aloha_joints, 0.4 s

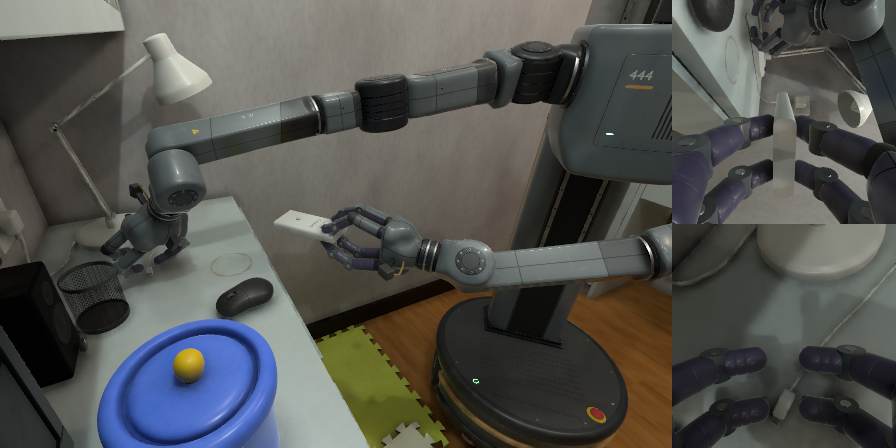R joints 72 60 -72 16 -128 60 -18, 559 -960 786, -6 -61 -79, -97 23 -10, 23, tips 22 -21 156, 22 21 156, -22 21 156, -22 -22 156. L joints 53 -18 -98 56 8 22 -133, 432 -568 866, -13 -99 -1, 0 -1 100, 10, tips 22 14 175, 22 -15 175, -22 -15 175, -22 14 175. Torso joints 538. Camera 1003 -376 1218, -83 -27 -49, -32 95 2
[0.920, -0.313, -1.710, 0.971, 0.146, 0.389, -2.322, 0.07, 0.022, 0.014, 0.175, 0.022, -0.015, 0.175, -0.022, -0.015, 0.175, -0.022, 0.014, 0.175, 1.259, 1.042, -1.262, 0.271, -2.229, 1.052, -0.321, 0.15, 0.022, -0.021, 0.156, 0.022, 0.021, 0.156, -0.022, 0.021, 0.156, -0.022, -0.022, 0.156, 0.538]

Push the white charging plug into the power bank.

[0.917, -0.313, -1.708, 0.971, 0.146, 0.393, -2.325, 0.00, 0.022, -0.015, 0.159, 0.022, 0.027, 0.149, -0.022, 0.026, 0.150, -0.022, -0.026, 0.151, 1.254, 1.025, -1.260, 0.244, -2.230, 1.034, -0.324, 0.15, 0.022, -0.021, 0.156, 0.022, 0.021, 0.156, -0.022, 0.021, 0.156, -0.022, -0.022, 0.156, 0.538]
